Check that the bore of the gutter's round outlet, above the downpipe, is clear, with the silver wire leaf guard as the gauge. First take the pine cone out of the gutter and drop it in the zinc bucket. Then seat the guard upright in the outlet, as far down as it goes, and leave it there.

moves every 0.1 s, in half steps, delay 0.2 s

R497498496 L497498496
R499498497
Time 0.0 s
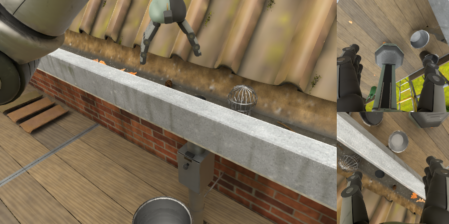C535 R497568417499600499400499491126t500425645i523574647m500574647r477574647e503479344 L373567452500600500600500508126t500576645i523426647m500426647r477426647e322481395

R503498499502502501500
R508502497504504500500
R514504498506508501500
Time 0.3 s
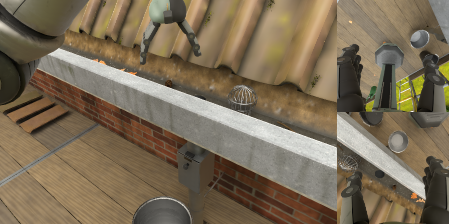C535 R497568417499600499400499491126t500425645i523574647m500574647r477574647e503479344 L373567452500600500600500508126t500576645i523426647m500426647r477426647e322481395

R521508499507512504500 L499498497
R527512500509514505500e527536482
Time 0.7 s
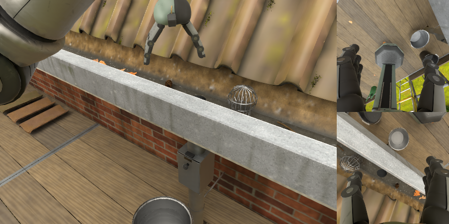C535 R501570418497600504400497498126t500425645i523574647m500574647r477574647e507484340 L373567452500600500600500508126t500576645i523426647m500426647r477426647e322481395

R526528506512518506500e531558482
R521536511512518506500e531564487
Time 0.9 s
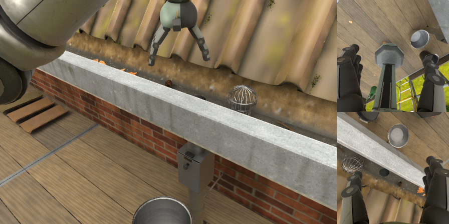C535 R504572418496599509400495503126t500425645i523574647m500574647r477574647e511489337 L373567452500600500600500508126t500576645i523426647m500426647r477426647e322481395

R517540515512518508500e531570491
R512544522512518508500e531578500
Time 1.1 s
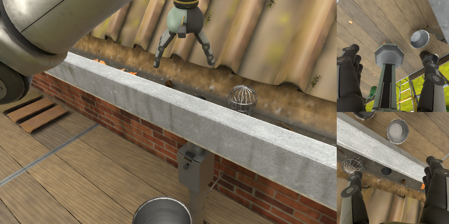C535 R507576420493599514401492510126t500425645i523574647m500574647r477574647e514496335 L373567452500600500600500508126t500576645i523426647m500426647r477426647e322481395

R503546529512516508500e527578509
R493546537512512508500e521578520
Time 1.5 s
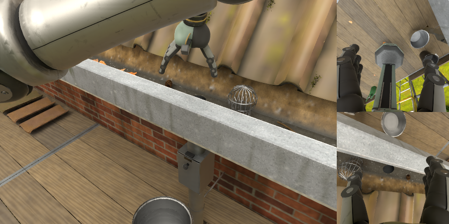C535 R509586426489597523404484521126t500425645i523574647m500574647r477574647e520513336 L373567452500600500600500508126t500576645i523426647m500426647r477426647e322481395

R467536553507506504500e508564542
R462528557508504502500e503556551
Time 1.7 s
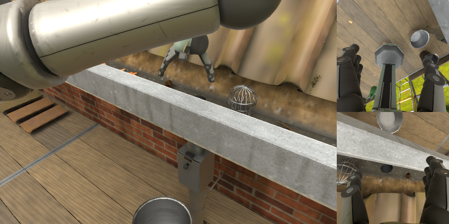C535 R507591432487596527405481524126t500425645i523574647m500574647r477574647e522521339 L373567452500600500600500508126t500576645i523426647m500426647r477426647e322481395

R459524558507502499500e497552555
R453514562508500497500e493544559
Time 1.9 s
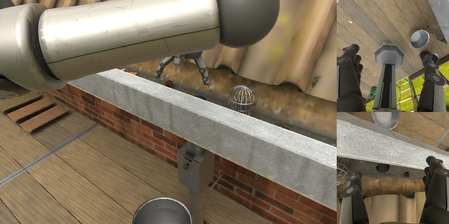C535 R503595438487595529405479525126t500425645i523574647m500574647r477574647e522527345 L373567452500600500600500508126t500576645i523426647m500426647r477426647e322481395

R453508557508500497500e492534556
R457498554509500496500e488522555 Le506500501
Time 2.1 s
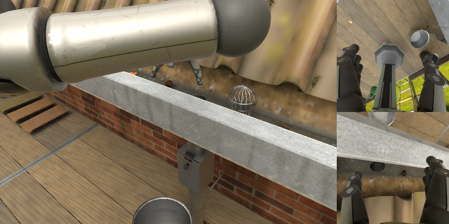C535 R498597445487594532405479524126t500425645i523574647m500574647r477574647e521532351 L373567452500600500600500508126t500576645i523426647m500426647r477426647e322481395

R460494549507498495500e489516553
R463488546508498493500e487510552
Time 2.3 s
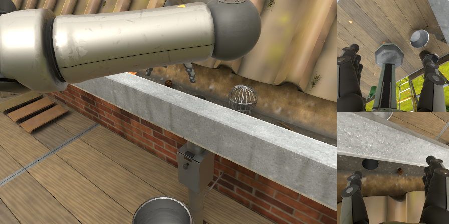C535 R495598450488593534405479524126t500425645i523574647m500574647r477574647e521533354 L373567452500600500600500508126t500576645i523426647m500426647r477426647e322481395

R468490537505498494500e486506545
R474490529505498494500e488504537
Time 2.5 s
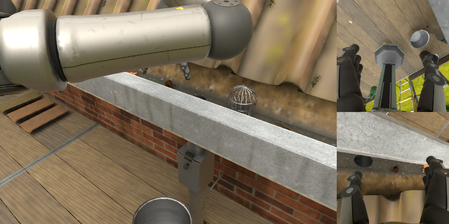C535 R489597457490592537404481522126t500425645i523574647m500574647r477574647e518535362 L373567452500600500600500508126t500576645i523426647m500426647r477426647e322481395

R480490521e491500527
R487490513504500497500
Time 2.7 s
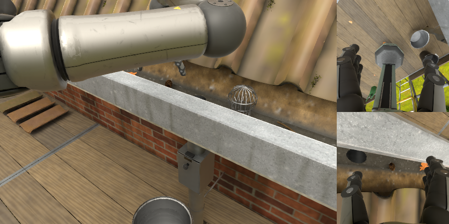C535 R486596461492592539404482521126t500425645i523574647m500574647r477574647e517535365 L373567452500600500600500508126t500576645i523426647m500426647r477426647e322481395

R492494507
hold
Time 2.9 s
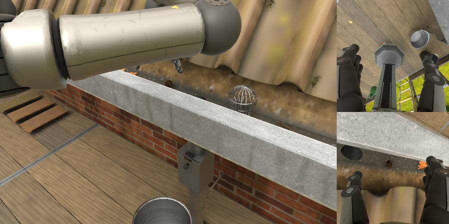C535 R485595464493591540404484521126t500425645i523574647m500574647r477574647e517535367 L373567452500600500600500508126t500576645i523426647m500426647r477426647e322481395

hold
hold
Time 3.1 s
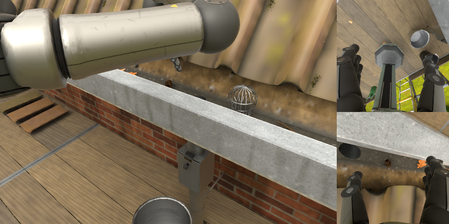C535 R484595465494591541404484521126t500425645i523574647m500574647r477574647e516535368 L373567452500600500600500508126t500576645i523426647m500426647r477426647e322481395

hold
R497496496
R496494494
hold
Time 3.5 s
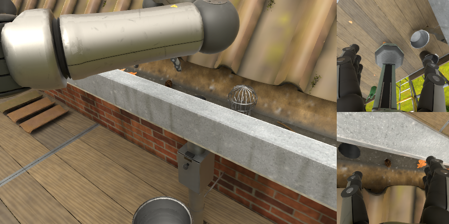C535 R484595465493591541404484521126t500425645i523574647m500574647r477574647e516535367 L373567452500600500600500508126t500576645i523426647m500426647r477426647e322481395

hold
hold
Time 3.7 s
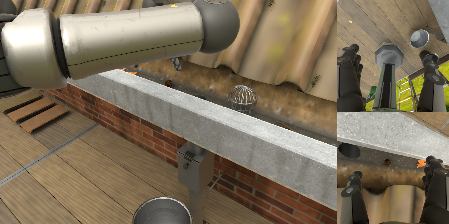C535 R484595464494591541404484521126t500425645i523574647m500574647r477574647e517535367 L373567452500600500600500508126t500576645i523426647m500426647r477426647e322481395

R496498507499500497500t500502500i500498500m500498500r500498500
R494500517496502494500t500506500i500494500m500494500r500494500
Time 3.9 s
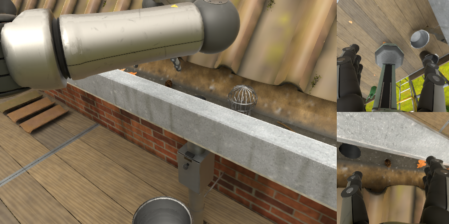C535 R484595464494591541404484521126t500425645i523574647m500574647r477574647e517535367 L373567452500600500600500508126t500576645i523426647m500426647r477426647e322481395

R488506532494506490500t500509500i500491500m500491500r500491500
R485510546492508489500t500510500i500490500m500490500r500490500e463494578
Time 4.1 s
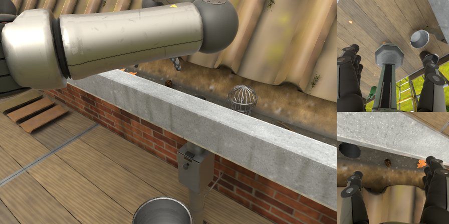C535 R484595466496592540403486522126t500427645i523571647m500571647r477571647e515536370 L373567452500600500600500508126t500576645i523426647m500426647r477426647e322481395

R484510554491508487500t500510500i500490500m500490500r500490500e454482582
R485504553492508485500t500508499i500490499m500490499r500490499e450478580
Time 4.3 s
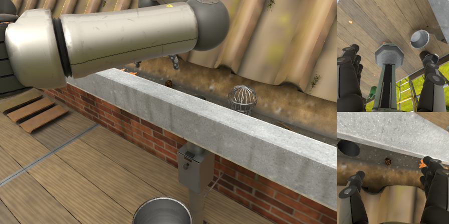C535 R483596469499593538403489524116t500432645i523566647m500566647r477566647e514536374 L373567452500600500600500508126t500576645i523426647m500426647r477426647e322481395

R486506536492506489500t500506499i500489499m500489499r500489499e459482560
R494502521496504494500t500506500i500489500m500489500r500489500e472486537 Le506502501
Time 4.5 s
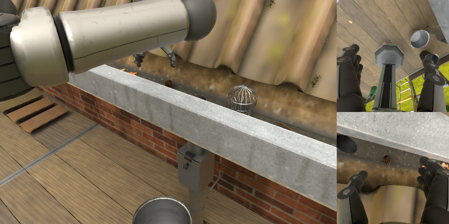C535 R481597477507594533404497528101t500439646i523558647m500558647r477558647e506533387 L373567453500600500600500508126t500576645i523426647m500426647r477426647e322480395

Rt500507500i500489500m500489500r500489500
R498496499501500498500t500508500i500494500m500494500r500494500
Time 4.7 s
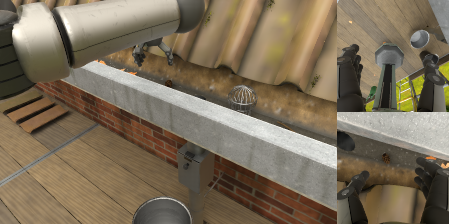C535 R480598480510594531404500529092t500442645i523551646m500551646r477551646e503531391 L373567453500600500600500508126t500576645i523426647m500426647r477426647e322480395

Rt500509500i500495500m500495500r500495500
Rt500509499i500498500m500498500r500498500
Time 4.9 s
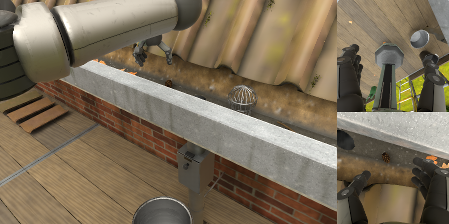C535 R481598480510594531404501529082t500445645i523545646m500545646r477545646e503531391 L373567452500600500600500508126t500576645i523426647m500426647r477426647e322480395

Rt500504500i500495500m500495500r500495500
Rt500499500i500499500m500499500r500499500
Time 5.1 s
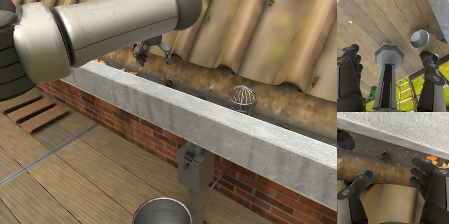C535 R481598480510594532404501529078t500449645i523544646m500544646r477544646e503531391 L373567452500600500600500508126t500576645i523426647m500426647r477426647e322480395

Rt500501500
R498498499
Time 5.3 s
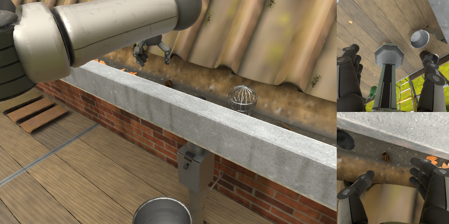C535 R480598481510594532404501529073t500451645i523542646m500542646r477542646e503531391 L373567452500600500600500508126t500576645i523426647m500426647r477426647e322480395

Rt500511500i500496500m500496500r500496500
Rt500502500i500501500m500501500r500501500
Rt500501500
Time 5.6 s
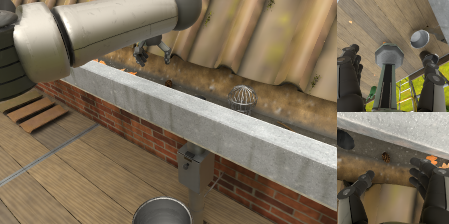C535 R480598481510594532404501529071t500454645i523542646m500542646r477542646e503531391 L373567452500600500600500508126t500576645i523426647m500426647r477426647e322480395

hold
R500504500t500497500i500503500m500503500r500503500
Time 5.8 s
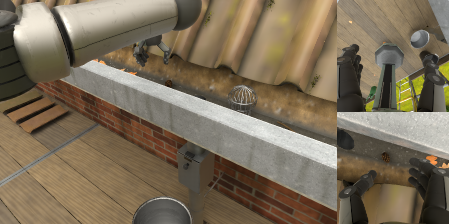C535 R480598481510594532404501529069t500455645i523543646m500543646r477543646e503531391 L373567452500600500600500508126t500576645i523426647m500426647r477426647e322480395

R502514505t500497500i500504500m500504500r500504500
R506532514498500499500t500497500i500503500m500503500r500503500e487504516 Le506504501
R511554528
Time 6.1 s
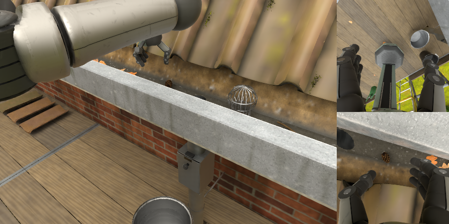C535 R481599481510594532404501529072t500454645i523544647m500544647r477544647e502532392 L373567452500600500600500508126t500576645i523426647m500426647r477426647e322480395

R515566532
R515568528
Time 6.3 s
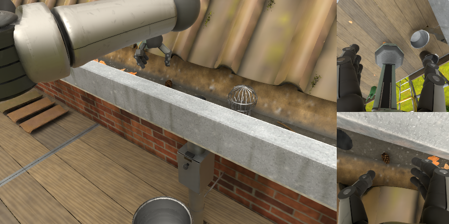C535 R482603483511595531404501529075t500453645i523546647m500546647r477546647e500533394 L373567452500600500600500508126t500576645i523426647m500426647r477426647e322480395

R512560520
R512550513501500498500
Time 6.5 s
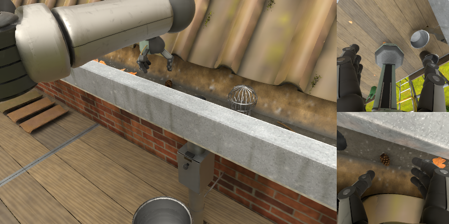C535 R483611487510595530404501529076t500452645i523546646m500546646r477546646e498536396 L373567452500600500600500508126t500576645i523426647m500426647r477426647e322480395

R509540509
R507534508
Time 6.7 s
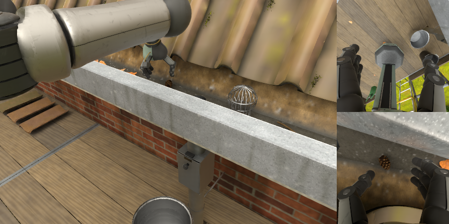C535 R485617489510595530404501529076t500452645i523546646m500546646r477546646e497537397 L373567453500600500600500508126t500576645i523426647m500426647r477426647e322480395

R505528507t500503500i500496500m500496500r500496500
R504524504t500507500i500493500m500493500r500493500
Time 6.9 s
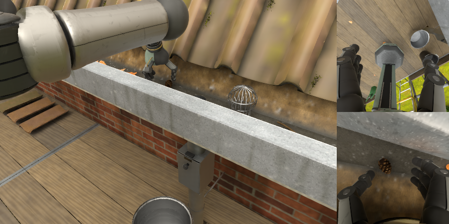C535 R486623491511595530404502529076t500452645i523546646m500546646r477546646e495540398 L373567452500600500600500508126t500576645i523426647m500426647r477426647e322480395

R504516502t500510500i500490500m500490500r500490500
R503506499t500511500i500489500m500489500r500489500
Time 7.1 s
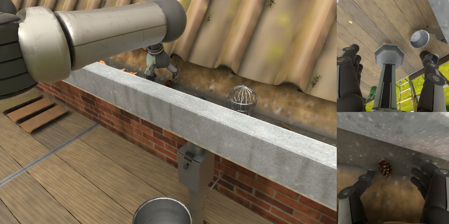C535 R487626492511595530404502529073t500453645i523544646m500544646r477544646e494541399 L373567452500600500600500508126t500576645i523426647m500426647r477426647e322480395

Rt500511500i500488500m500488500r500488500
Rt500512500i500488500m500488500r500488500
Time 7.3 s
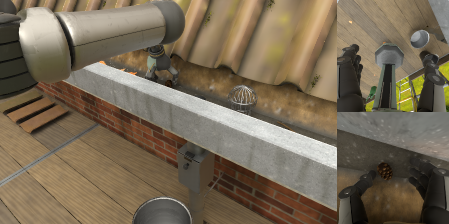C535 R487628492511595530404502529062t500459645i523538647m500538647r477538647e494542399 L373567452500600500600500508126t500576645i523426647m500426647r477426647e322480395

Rt500512500i500488500m500488500r500488500
Rt500512500i500488500m500488500r500488500
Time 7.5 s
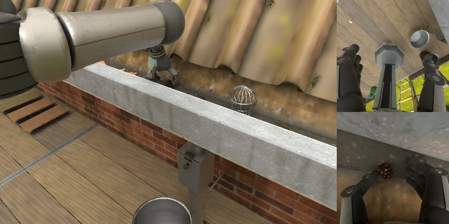C535 R487628492511595530404502529049t500465645i523532647m500532647r477532647e494542399 L373567452500600500600500508126t500576645i523426647m500426647r477426647e322480395

Rt500512500i500489500m500489500r500489500
Rt500503499i500499500m500499500r500499500
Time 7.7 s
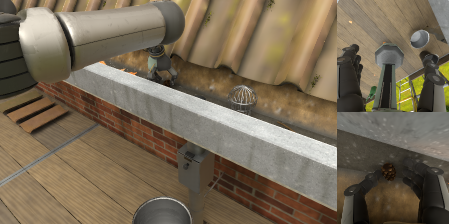C535 R487628492511595530404502529035t500471645i523524647m500524647r477524647e494542399 L373567452500600500600500508126t500576645i523426647m500426647r477426647e322480395

Rt500506498i500499499m500498499r500499499
Rt500509497i500498499m500495498r500498499
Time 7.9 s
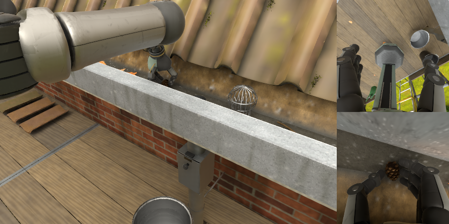C535 R487628493511595530404502529026t500477646i523518647m500520647r477518647e494542399 L373567452500600500600500508126t500576645i523426647m500426647r477426647e322480395

Rt500510497i500496499m500493498r500496499
Rt500509497i500495499m500491497r500495499
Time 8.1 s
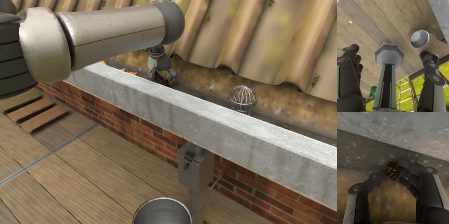C535 R487628492511595531404502529026t500478645i523519646m500521647r477519646e494542399 L373567452500600500600500508126t500576645i523426647m500426647r477426647e322480395

Rt500509497i500495499m500490497
hold
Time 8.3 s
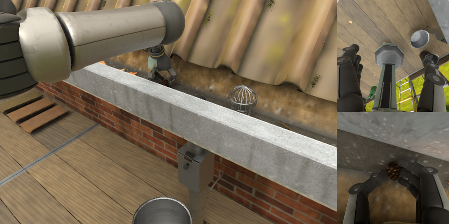C535 R487628493511595530404502529024t500479645i523518646m500521647r477516646e494542399 L373567452500600500600500508126t500576645i523426647m500426647r477426647e322480395

Rm500490497
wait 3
R494488495
R491476491
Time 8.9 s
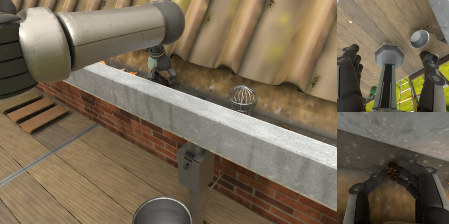C535 R487628493511595530404502529024t500479645i523517646m500521647r477515646e494542399 L373567452500600500600500508126t500576645i523426647m500426647r477426647e322480395

R488462487
R488452485
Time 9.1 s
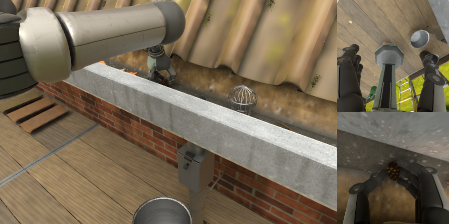C535 R487626492511595531404502529024t500479645i523517646m500521647r477515646e495541399 L373567452500600500600500508126t500576645i523426647m500426647r477426647e322480395

R482440482
R480432477
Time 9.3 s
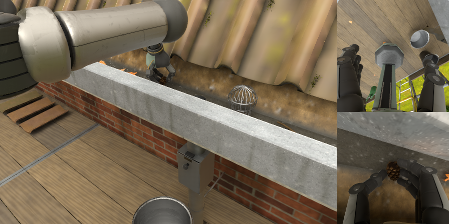C535 R485621490511595531404502529024t500479645i523517646m500521647r477515646e496539398 L373567452500600500600500508126t500576645i523426647m500426647r477426647e322480395

R474426471e511466492
R469426464e511454488 Le507506504
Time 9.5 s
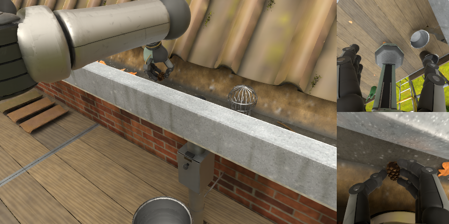C535 R484614488511594531404502529024t500479645i523517646m500521647r477515646e498537396 L373567452500600500600500508126t500576645i523426647m500426647r477426647e322480395

R466432460e507450490
R467440463499500502500e505452491
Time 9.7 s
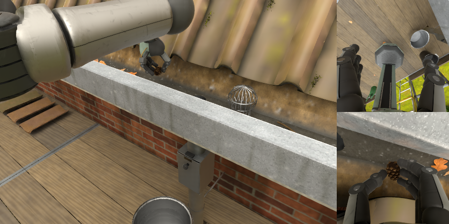C535 R481606485511594531404502529024t500479645i523517646m500521647r477515646e500532394 L373567452500600500600500508126t500576645i523426647m500426647r477426647e322480395

R478458473e504470493
R487474482e501484498
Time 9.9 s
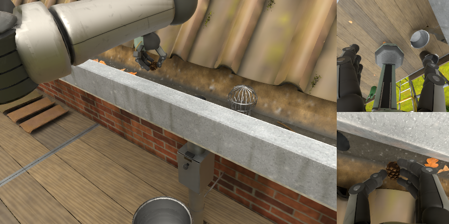C535 R477600481511594531404502529024t500479645i523517646m500521647r477515646e501526392 L373567452500600500600500508126t500576645i523426647m500426647r477426647e323481394

R492490489e496490504
hold
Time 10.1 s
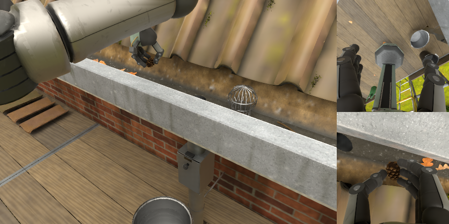C535 R476597479511595531404501529024t500479645i523517646m500521647r477515646e502524391 L373567452500600500600500508126t500576645i523426647m500426647r477426647e322480395

R498496499
hold
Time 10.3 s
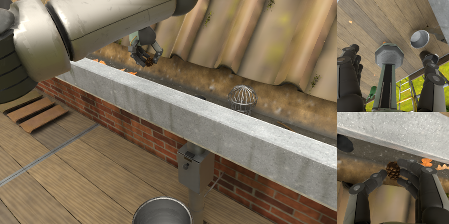C535 R476597478511595530404501529024t500479645i523517646m500521647r477515646e502524391 L373567452500600500600500508126t500576645i523426647m500426647r477426647e323481395

hold
hold
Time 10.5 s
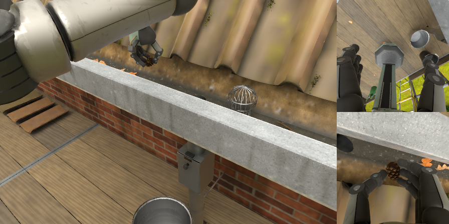C535 R476596479511595531404501529024t500479645i523517646m500521647r477515646e502523391 L373567452500600500600500508126t500576645i523426647m500426647r477426647e322481395

R491498487
R482496473e503486495
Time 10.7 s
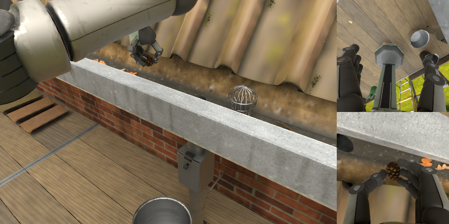C535 R476596479511595531404501529024t500479645i523517646m500521647r477515646e502523391 L373567452500600500600500508126t500576645i523426647m500426647r477426647e322481395

R471492452497500501500e507472486
R460490433e512464477
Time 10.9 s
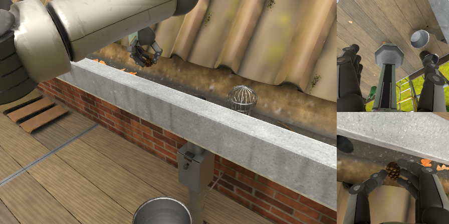C535 R474596476511595530404501529024t500479645i523517646m500521647r477515646e502522390 L373567452500600500600500508126t500576645i523426647m500426647r477426647e322480395

R451494415496500503500e511462474
R449496409495502502500i500495498m500489497e510466476
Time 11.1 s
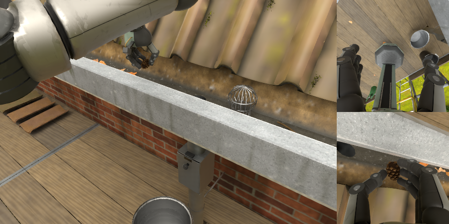C535 R471595469510595530404501529024t500479645i523517646m500521647r477515646e504518387 L373567452500600500600500508126t500576645i523426647m500426647r477426647e322480395

R450506408495502502500e510482480
R454518409495502502500e510500485
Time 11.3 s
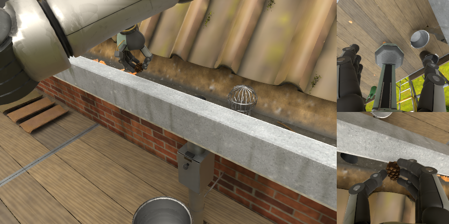C535 R465595459510595528405501530024t500479645i523517646m500521647r477515646e505515384 L373567452500600500600500508126t500576645i523426647m500426647r477426647e322480395

R461540413494502504500e510514489
R470558422494500504500
